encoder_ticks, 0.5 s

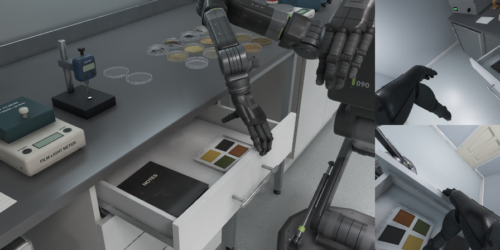R joints -33 116 35 123 115 -55 -45, 379 -268 105, 3 -29 -96, 8 96 -28, 96, tips 15 -28 114, 21 122 114, 4 123 115, -12 123 111, -28 117 93. L joints 131 10 -79 72 -98 98 -120, 539 -7 419, 0 0 -100, -100 0 0, 96, tips 15 12 123, 21 -106 124, 4 -106 125, -13 -107 122, -28 -104 102. Torso joints 193. Camera 1226 181 687, -69 -53 -50, -60 80 -3
1674,3373,2450,3446,3352,1426,1536,96,15,-28,114,21,122,114,4,123,115,-12,123,111,-28,117,93,3535,2162,1152,2862,935,3167,686,96,15,12,123,21,-106,124,4,-106,125,-13,-107,122,-28,-104,102,193

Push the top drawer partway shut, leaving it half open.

1682,3358,2442,3440,3349,1410,1521,96,15,-29,114,21,119,115,4,120,116,-12,121,113,-29,119,90,3535,2163,1152,2862,935,3167,686,96,15,12,123,21,-106,124,4,-106,125,-13,-107,122,-28,-104,102,193
